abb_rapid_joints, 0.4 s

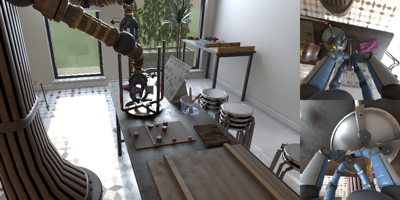R joints -8 61 -97 60 67 -70 -155, 607 215 69, 0 0 -100, -65 -76 0, 46, tips 0 -33 179, 33 0 178, 0 33 179, -33 0 178. L joints 66 85 -90 122 86 -93 21, 571 314 424, 0 0 -100, -82 57 0, 14, tips 0 16 179, 17 0 179, 0 -17 180, -17 0 179. Torso joints 501. Base. Camera 301 -1199 685, 24 88 -40, 96 -26 1
T_ROB_R: MoveAbsJ [-8.1,61.0,-97.0,60.0,66.8,-70.3,-155.5], vmax, fine, tool0;
T_ROB_R: g_MoveTo 46.1;
T_ROB_R: Set_thumb [0.0,-32.6,178.9];
T_ROB_R: Set_index [33.4,-0.3,178.3];
T_ROB_R: Set_middle [0.1,33.1,178.7];
T_ROB_R: Set_ring [-32.8,0.1,178.4];
T_ROB_L: MoveAbsJ [65.6,85.1,-89.5,121.9,86.0,-93.2,21.2], vmax, fine, tool0;
T_ROB_L: g_MoveTo 13.8;
T_ROB_L: Set_thumb [0.0,16.1,178.7];
T_ROB_L: Set_index [16.9,0.2,178.6];
T_ROB_L: Set_middle [0.3,-17.4,179.7];
T_ROB_L: Set_ring [-16.9,-0.2,179.3];
Set_torso [500.8];
Set_base [0.0,0.0,0.0];

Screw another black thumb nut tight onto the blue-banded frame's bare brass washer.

T_ROB_R: MoveAbsJ [-8.3,60.1,-95.3,59.6,65.6,-71.2,-145.5], vmax, fine, tool0;
T_ROB_R: g_MoveTo 11.6;
T_ROB_R: Set_thumb [0.0,-20.6,178.9];
T_ROB_R: Set_index [22.5,-0.3,178.7];
T_ROB_R: Set_middle [0.1,20.5,179.1];
T_ROB_R: Set_ring [-21.9,0.1,178.8];
T_ROB_L: g_MoveTo 0.0;
T_ROB_L: Set_thumb [-2.0,4.1,171.9];
T_ROB_L: Set_index [3.8,0.2,171.6];
T_ROB_L: Set_middle [-2.6,0.6,169.7];
T_ROB_L: Set_ring [1.0,-0.3,169.2];
Set_base [-0.1,0.0,0.0];
